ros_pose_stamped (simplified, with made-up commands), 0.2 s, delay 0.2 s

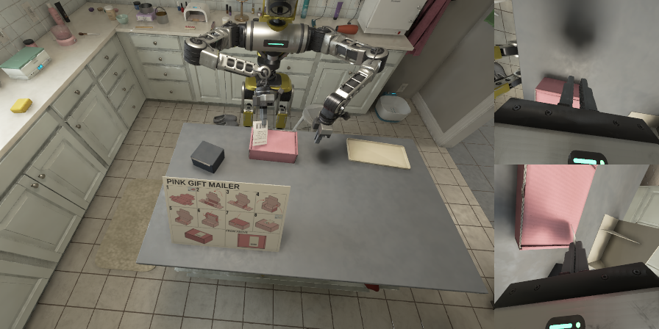R 454 -40 1038, 63 9 -77, 65 47 59, 0. L 502 212 997, 0 0 -100, 100 -4 0, 12. Base. Camera 1146 -100 1715, -56 -1 -83, -5 100 3
right_pose: {position: {x: 0.4544, y: -0.0403, z: 1.0381}, orientation: {x: 0.469, y: 0.816, z: 0.210, w: 0.264}}
right_gripper: {position: 0.0002}
left_pose: {position: {x: 0.5021, y: 0.2123, z: 0.9968}, orientation: {x: -0.720, y: -0.694, z: 0.000, w: 0.001}}
left_gripper: {position: 0.0119}
base: {forward: 0.0000, left: 0.0000, turn_left: 0.000}

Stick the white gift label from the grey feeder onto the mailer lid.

right_pose: {position: {x: 0.4407, y: -0.0062, z: 1.0300}, orientation: {x: 0.571, y: 0.710, z: 0.273, w: 0.310}}
right_gripper: {position: 0.0000}
left_pose: {position: {x: 0.5018, y: 0.2121, z: 0.9969}, orientation: {x: -0.720, y: -0.694, z: 0.000, w: 0.001}}
